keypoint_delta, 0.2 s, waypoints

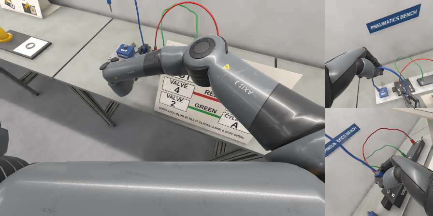R -87 411 534, -14 4 99, 99 -5 14, 0, tips 18 43 121, 24 56 124, 6 50 123, -13 40 64. L -153 56 587, 33 94 -6, -24 3 -97, 0, tips 16 -43 124, 24 -51 125, 6 -46 124, -14 -43 57. Base. Head 0 62. Camera 559, 0 88 47, 100 0 0

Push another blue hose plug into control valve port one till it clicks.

R499500501501501499501501499t499498502i500498501m500501502r500500502 L499500500502500500502500500t506470485i498518492m500513491r500500500 B500500500
